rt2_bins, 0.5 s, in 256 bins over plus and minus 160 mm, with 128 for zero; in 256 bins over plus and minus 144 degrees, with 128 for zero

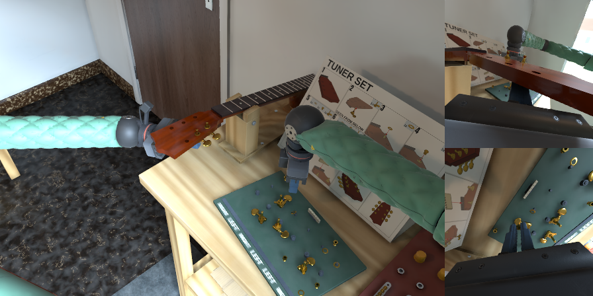R 756 -141 895, 0 0 -100, -96 -28 0, 9. L 710 118 973, 6 -98 17, -100 -6 0, 0. Base. Camera 73 -296 1719, 62 33 -71, 46 -89 -1

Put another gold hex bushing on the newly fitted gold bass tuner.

0 111 217 193 128 128 130 255 128 128 128 128 128 128 255 128 128 128
